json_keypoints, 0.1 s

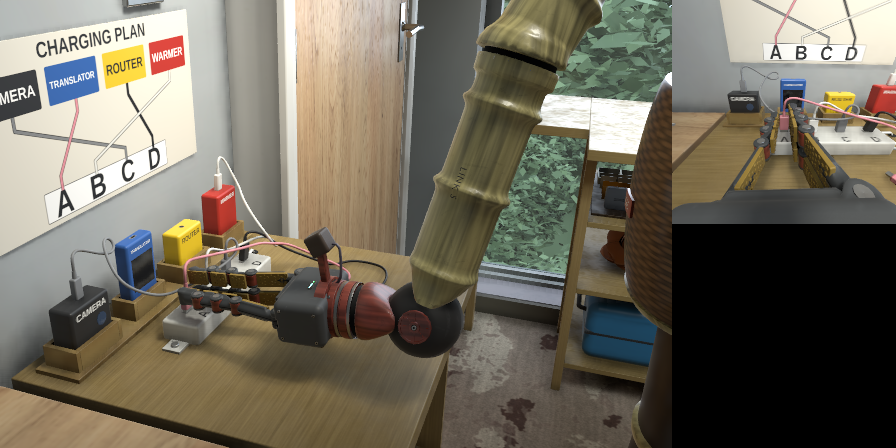R 724 381 60, 99 -10 -8, -9 -99 6, 15. Base. Camera 378 1036 457, 24 -89 -39, -96 -26 1
{"arm": {"points": [605.2, 392.4, 70.0, 725.9, 398.0, 59.0, 722.6, 363.3, 61.0]}, "base": [0.0, 0.0, 0.000]}

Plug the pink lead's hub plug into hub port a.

{"arm": {"points": [604.4, 390.5, 62.8, 724.2, 388.8, 50.7, 722.4, 368.9, 51.9]}, "base": [0.1, 0.0, 0.000]}
